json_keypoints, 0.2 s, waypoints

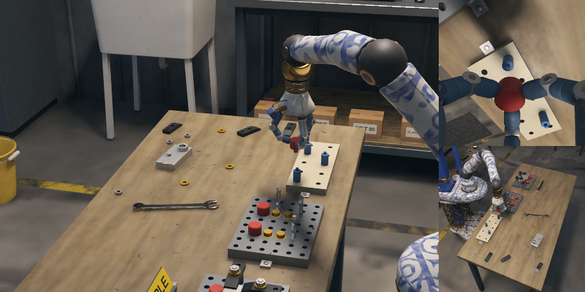R 417 -354 127, 0 -1 -100, 25 -97 1, 25, tips 0 -23 132, 17 10 132, -17 10 131. Base. Camera 597 1322 944, 1 -90 -44, -100 0 -2
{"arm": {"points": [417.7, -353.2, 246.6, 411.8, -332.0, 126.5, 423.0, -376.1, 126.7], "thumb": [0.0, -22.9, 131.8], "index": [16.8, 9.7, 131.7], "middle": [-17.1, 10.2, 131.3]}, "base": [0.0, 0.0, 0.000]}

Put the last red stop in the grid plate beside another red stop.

{"arm": {"points": [436.7, -296.8, 246.1, 432.6, -282.5, 126.1, 439.9, -312.1, 126.2], "thumb": [0.0, -16.6, 128.5], "index": [7.4, 4.7, 125.6], "middle": [-8.2, 5.6, 126.2]}}
